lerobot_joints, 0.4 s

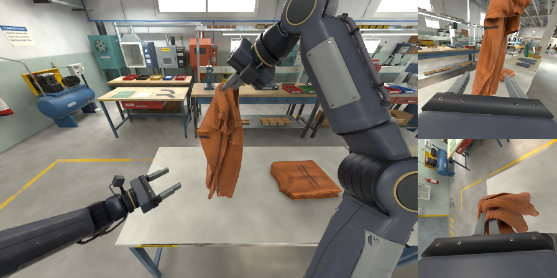R joints -3 27 68 41 -45 93 -130, 493 -56 1490, 50 51 -70, 0 -81 -58, 6. L joints -57 -6 -74 138 92 56 -147, 396 135 1199, 64 -77 -4, -77 -64 1, 80. Torso joints 578. Base. Head 0 35. Camera 60 0 1609, 82 0 -58, 0 -100 0
{"right_j1.pos": -3.3, "right_j2.pos": 27.3, "right_j3.pos": 68.2, "right_j4.pos": 40.8, "right_j5.pos": -44.7, "right_j6.pos": 93.1, "right_j7.pos": -130.2, "right_grip.pos": 6, "left_j1.pos": -56.6, "left_j2.pos": -6.0, "left_j3.pos": -73.9, "left_j4.pos": 138.2, "left_j5.pos": 91.9, "left_j6.pos": 56.2, "left_j7.pos": -147.4, "left_grip.pos": 73, "t1.pos": 578.0, "forward.pos": 0.0, "left.pos": 0.0, "turn_left.pos": 0.0, "pan.pos": 0.0, "tilt.pos": 35.0}

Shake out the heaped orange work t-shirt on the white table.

{"right_j1.pos": -13.2, "right_j2.pos": 29.0, "right_j3.pos": 64.6, "right_j4.pos": 28.7, "right_j5.pos": -49.3, "right_j6.pos": 100.3, "right_j7.pos": -133.2, "right_grip.pos": 6, "left_j1.pos": -56.6, "left_j2.pos": -6.0, "left_j3.pos": -73.9, "left_j4.pos": 138.2, "left_j5.pos": 91.9, "left_j6.pos": 56.3, "left_j7.pos": -147.3, "left_grip.pos": 73, "t1.pos": 578.0, "forward.pos": 0.0, "left.pos": 0.0, "turn_left.pos": 0.0, "pan.pos": 0.0, "tilt.pos": 35.1}
